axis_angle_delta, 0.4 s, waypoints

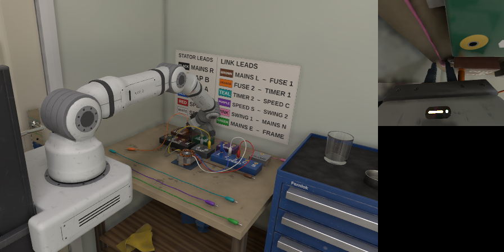R 830 157 20, 24 70 -67, -97 18 -16, 22. Base. Camera -376 -642 602, 78 52 -36, 56 -82 3

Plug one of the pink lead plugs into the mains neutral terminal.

position: -0.2 0.0 -0.5; rotation: -0.06 0.26 0.96 0.5; gripper: 0.0
base: 0.0 0.0 0.0
